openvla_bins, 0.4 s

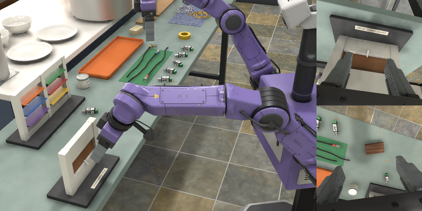R -35 -262 1425, 3 84 55, 12 54 -83, 94. L -158 122 1126, -45 64 62, -34 52 -78, 60. Base. Camera 844, -3 -84 -55

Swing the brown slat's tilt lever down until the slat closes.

128 128 128 128 128 128 255 136 101 106 128 127 129 162 128 128 128
